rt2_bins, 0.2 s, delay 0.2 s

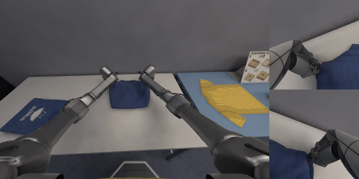R 837 -144 24, -1 0 -100, 92 -40 -1, 0, tips 17 42 135, 25 55 136, 5 53 136, -11 51 131. L 821 253 23, -1 0 -100, -88 -47 1, 0, tips 17 -41 135, 26 -55 136, 8 -57 136, -12 -51 131. Base. Head 0 46. Camera 139 1 646, 69 0 -72, 0 -100 0

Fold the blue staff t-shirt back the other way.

0 117 128 141 127 127 139 255 128 128 128 128 128 128 128 128 128 128 128 128 117 126 141 129 128 120 255 128 128 128 128 128 128 128 128 128 128 128 128 128 128 128 128 128
